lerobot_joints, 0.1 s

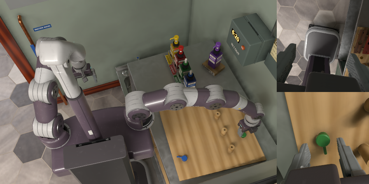R joints 97 75 15 44 0 46 75, -4 -718 65, 0 0 -100, -14 99 0, 50. L joints -22 29 19 104 0 28 22, 410 47 218, 0 0 -100, 0 -100 0, 94. Torso joints 824. Base. Camera -564 -153 1511, 54 -4 -84, -19 -98 -8
{"right_j1.pos": 97.0, "right_j2.pos": 74.9, "right_j3.pos": 15.1, "right_j4.pos": 44.2, "right_j5.pos": 0.1, "right_j6.pos": 45.5, "right_j7.pos": 74.7, "right_grip.pos": 53, "left_j1.pos": -21.8, "left_j2.pos": 29.4, "left_j3.pos": 19.2, "left_j4.pos": 103.5, "left_j5.pos": 0.1, "left_j6.pos": 27.9, "left_j7.pos": 21.7, "left_grip.pos": 100, "t1.pos": 824.2, "forward.pos": 0.0, "left.pos": 0.0, "turn_left.pos": 0.0}

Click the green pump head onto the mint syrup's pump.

{"right_j1.pos": 97.0, "right_j2.pos": 76.5, "right_j3.pos": 14.6, "right_j4.pos": 43.1, "right_j5.pos": 0.1, "right_j6.pos": 45.5, "right_j7.pos": 74.7, "right_grip.pos": 53, "left_j1.pos": -21.8, "left_j2.pos": 29.4, "left_j3.pos": 19.2, "left_j4.pos": 103.5, "left_j5.pos": 0.1, "left_j6.pos": 27.9, "left_j7.pos": 21.7, "left_grip.pos": 100, "t1.pos": 824.1, "forward.pos": 0.2, "left.pos": 0.0, "turn_left.pos": 0.0}
